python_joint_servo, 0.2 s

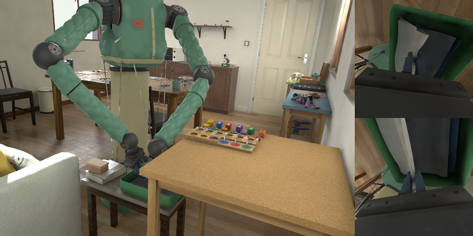R joints 61 38 -123 89 -89 33 11, 539 -179 501, -22 33 -92, 52 -76 -40, 9. L joints 54 0 -107 53 71 -80 -82, 666 -90 502, -23 33 -92, 52 -75 -40, 9. Torso joints 757. Base. Camera 1693 -609 1151, -84 47 -28, 47 88 5
right.servo_j([1.071, 0.659, -2.144, 1.556, -1.546, 0.574, 0.199])
right.gripper.move(0.009)
left.servo_j([0.948, -0.006, -1.870, 0.919, 1.245, -1.398, -1.423])
left.gripper.move(0.009)
torso.move(0.757)
base.move(0.000, 0.000, 0.000)

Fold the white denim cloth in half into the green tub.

right.servo_j([1.051, 0.664, -2.123, 1.520, -1.497, 0.580, 0.125])
right.gripper.move(0.006)
left.servo_j([0.935, -0.048, -1.867, 0.839, 1.248, -1.398, -1.457])
left.gripper.move(0.006)
